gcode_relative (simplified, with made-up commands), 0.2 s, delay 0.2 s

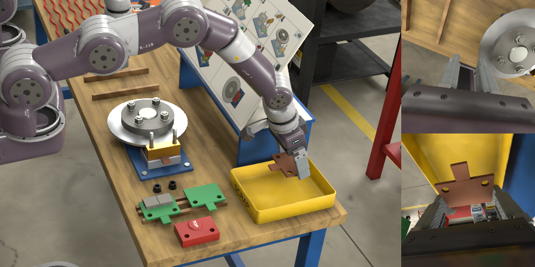R 633 -311 102, 34 -1 -94, 4 100 0, 84. L 354 146 173, 0 1 -100, 21 -98 -1, 32. Base. Camera -112 -1325 1070, 35 72 -59, 91 -40 6

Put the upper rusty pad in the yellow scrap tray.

T1 G91 G1 X6.1 Y-0.2 Z-26.1 A0.0 B0.0 C0.0 S73.6
T2 G91 G1 X0.3 Y0.0 Z-0.1
